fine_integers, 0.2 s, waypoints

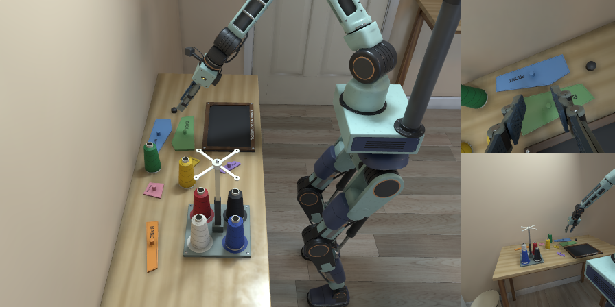R 617 -75 158, 54 -6 -84, -13 -99 -2, 42. Base. Camera 446 1174 1057, 1 -74 -67, -100 -1 1
61693,-7489,15795,29907,-2098,8745,4233,0,0,0

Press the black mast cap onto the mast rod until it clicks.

63262,-12267,13395,29761,-2311,8717,4233,-3,-4,0
